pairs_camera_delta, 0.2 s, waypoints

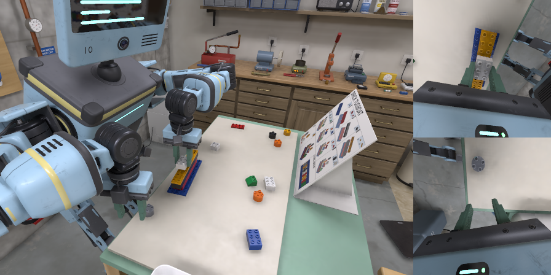R -185 188 589, -3 86 51, 99 8 -8, 44. L -78 78 784, -3 85 52, -96 -17 22, 31. Base. Camera 571, 3 -85 -52

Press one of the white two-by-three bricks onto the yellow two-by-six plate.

R: position x=+0 y=+0 z=+0 rotation rx=+0.0 ry=+0.3 rz=+0.3 | L: position x=+0 y=+1 z=+1 grip=-30 | base forward=+0 left=-1 turn_left=+0.0
